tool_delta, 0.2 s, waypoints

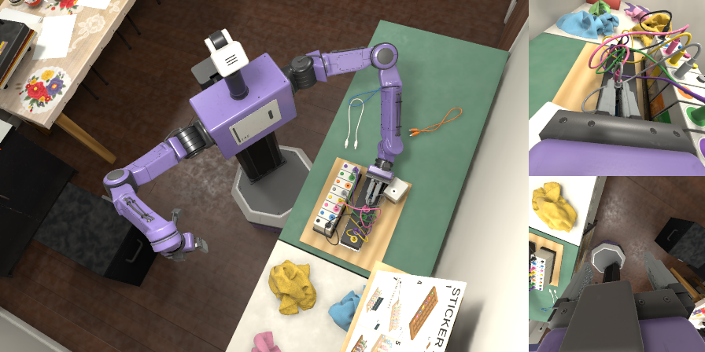R -456 1281 267, 0 100 0, -98 0 -17, 94. L 146 1596 515, -40 38 -83, -90 0 43, 12. Base. Camera 2490, -15 92 36, 99 17 0

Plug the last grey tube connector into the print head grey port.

R503498501500500500500 L485500506499495499488 B500500500
